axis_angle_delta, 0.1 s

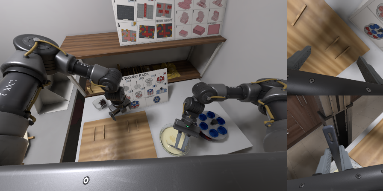R 201 -180 986, -77 37 -53, 43 90 0, 20. L 420 121 933, 0 0 -100, 65 -76 0, 110. Base. Head -3 53. Camera 124 -3 1509, 60 -3 -80, -4 -100 0

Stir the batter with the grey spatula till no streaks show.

right position: 2.3 -4.2 0.0; rotation: -0.22 0.95 0.20 0.4; gripper: 0.0
left position: 0.0 0.0 0.0
base: 0.0 0.0 0.0
